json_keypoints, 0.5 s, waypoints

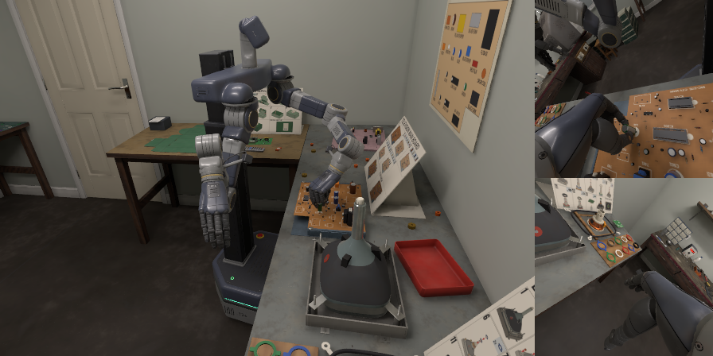R 201 -602 918, 0 0 -100, 50 -86 0, 96, tips 15 -12 123, 21 106 124, 4 106 125, -13 107 122, -28 104 102. L 379 -227 809, 2 1 -100, 74 67 2, 4, tips 16 -33 124, 16 -58 125, 7 -45 62, -10 -43 56, -22 -42 51. Base. Camera 607 -1210 1443, -36 81 -46, 93 37 -6
{"right": {"points": [200.5, -602.3, 1038.4, 171.6, -551.9, 918.4, 229.9, -652.2, 918.3], "thumb": [15.0, -12.0, 123.1], "index": [21.1, 105.6, 124.2], "middle": [4.0, 106.3, 125.3], "ring": [-12.5, 106.7, 121.6], "little": [-28.1, 104.4, 102.2]}, "left": {"points": [377.1, -227.5, 928.9, 388.1, -218.8, 809.1, 370.5, -234.7, 808.7], "thumb": [16.0, -32.7, 123.6], "index": [15.8, -58.2, 125.2], "middle": [6.8, -44.7, 62.3], "ring": [-10.5, -43.0, 56.2], "little": [-22.0, -41.8, 50.7]}, "base": [0.0, 0.0, 0.000]}

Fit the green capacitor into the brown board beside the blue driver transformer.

{"right": {"points": [200.6, -602.3, 1038.2, 171.7, -552.1, 918.2, 230.0, -652.4, 918.3]}, "left": {"points": [377.7, -225.9, 925.7, 386.8, -220.1, 805.8, 371.5, -233.0, 805.7], "thumb": [16.0, -44.7, 120.6], "index": [17.6, -46.1, 120.8], "middle": [6.7, -44.7, 62.3], "ring": [-10.7, -43.2, 56.1], "little": [-21.3, -41.0, 51.4]}, "base": [-0.1, -0.2, 0.000]}
